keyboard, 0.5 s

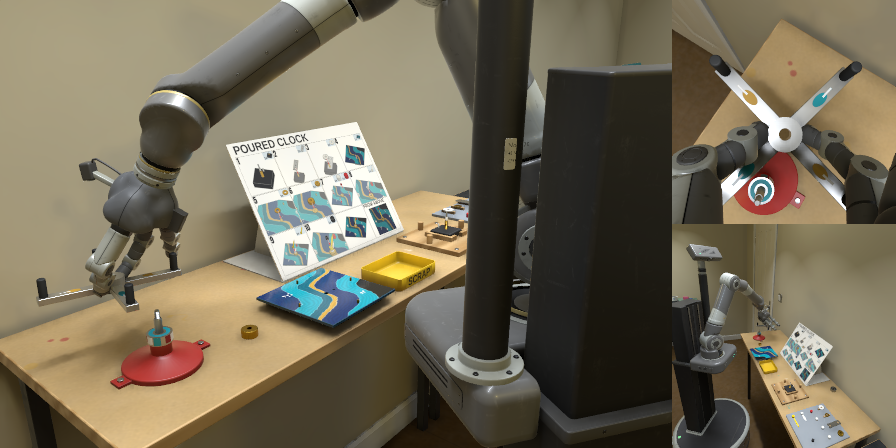R -344 327 813, -47 88 10, 20 0 98, 30, tips 0 -27 175, 30 124 157, 0 26 178, -30 124 157. Base. Camera 1315, -1 30 95, 100 2 0

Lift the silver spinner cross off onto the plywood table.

> a38 f62 w20 e11 j1 x14
